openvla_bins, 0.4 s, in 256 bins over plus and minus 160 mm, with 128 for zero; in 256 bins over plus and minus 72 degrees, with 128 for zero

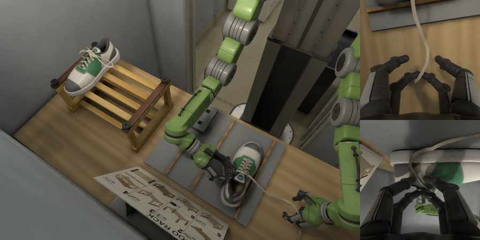R 176 202 948, 77 64 9, 53 -70 47, 13, tips 18 -14 146, 18 14 147, -18 7 146, -18 -7 146. L 404 322 911, -24 30 92, 67 -64 38, 52, tips 19 38 147, 18 -31 146, -18 -6 143, -18 5 143. Base. Camera 1024, -4 -49 -87

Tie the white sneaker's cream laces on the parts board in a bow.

128 128 128 128 127 128 27 128 128 128 128 129 127 128 128 128 128 128 128 128 128 128 128 128 128 107 128 128 128 128 128 128 128 128 128 128 128 128 128 128 128
